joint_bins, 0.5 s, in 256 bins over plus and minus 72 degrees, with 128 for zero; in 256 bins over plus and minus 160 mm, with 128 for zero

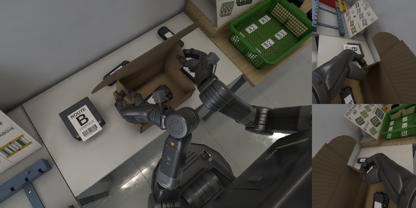R joints 16 4 -39 126 -43 -100 130, 459 -114 197, 87 25 -43, 16 -96 -23, 0, tips 16 40 123, 24 52 122, 6 55 125, -10 43 56, -22 42 51. L joints 15 3 -38 127 -42 -99 129, 458 116 199, 87 -26 -43, -17 -96 24, 0, tips 17 -42 122, 21 -54 123, 9 -57 123, -10 -43 56, -22 -42 51. Torso joints 309. Base. Camera 212 227 812, 24 -25 -94, -61 -79 5

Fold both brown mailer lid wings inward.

106 142 120 127 113 154 158 0 128 128 128 128 128 128 128 128 128 128 128 128 128 128 128 105 142 121 128 114 156 159 0 127 128 128 128 128 128 128 129 127 128 128 128 128 128 128 128 128 128 128
